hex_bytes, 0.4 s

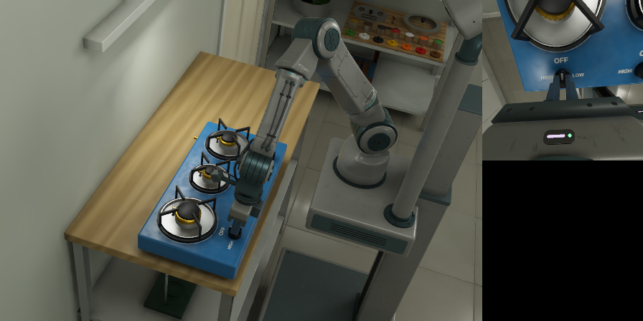R 117 1144 1030, -10 99 3, 31 0 95, 11. Base. Camera 1246, 7 66 75, 99 -11 0

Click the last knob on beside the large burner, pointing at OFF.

7F77FF85B800800800FFF800800800
